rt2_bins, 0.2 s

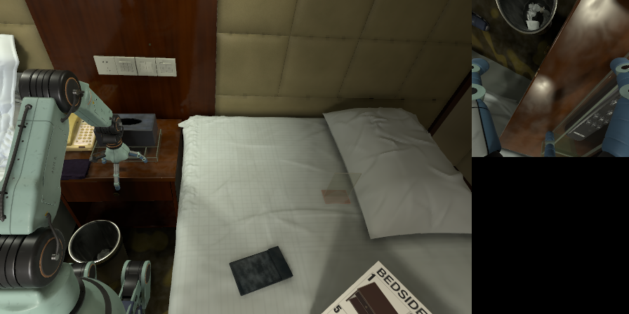R 524 -16 526, -1 0 -100, 100 3 -1, 142, tips 0 -100 134, 86 49 136, -86 49 135. Base. Camera -297 -386 1444, 70 -9 -71, -6 -100 7

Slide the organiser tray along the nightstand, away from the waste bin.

0 140 128 128 128 128 128 0 128 128 128 128 128 128 128 128 128 128 128 128
